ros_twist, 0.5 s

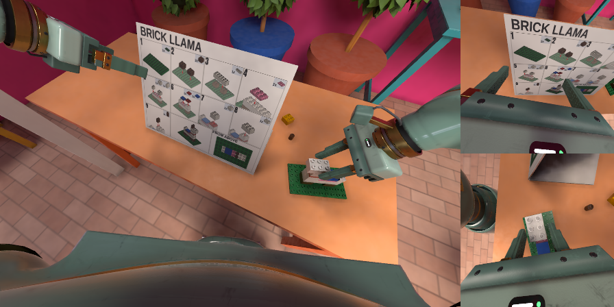R 378 -207 107, 0 43 -90, 100 -2 -1, 46. L 520 273 251, 61 -35 -71, -50 -86 0, 110. Base. Camera 205 6 452, 47 4 -88, 9 -100 0

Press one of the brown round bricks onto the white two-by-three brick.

right_twist: {linear: {x: 0.000, y: 0.000, z: 0.055}, angular: {x: 0.00, y: 0.00, z: 0.00}}
right_gripper: {position: 0.046}
left_twist: {linear: {x: 0.000, y: 0.000, z: 0.000}, angular: {x: 0.00, y: 0.00, z: 0.00}}
left_gripper: {position: 0.110}
cmd_vel: {linear: {x: 0.000, y: 0.000}, angular: {z: 0.000}}
